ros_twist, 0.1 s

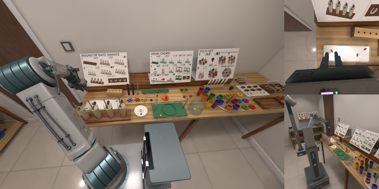R 337 -547 180, 0 -29 -96, -100 -7 2, 18. Base. Head -95 47. Camera -84 70 736, -6 -69 -73, -100 8 0

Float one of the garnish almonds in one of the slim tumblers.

twist: {linear: {x: 0.004, y: 0.007, z: -0.258}, angular: {x: 0.77, y: 0.18, z: 1.40}}
gripper: {position: 0.018}
cmd_vel: {linear: {x: 0.000, y: 0.000}, angular: {z: 0.00}}
head: {pan: 0.00, tilt: 0.00}
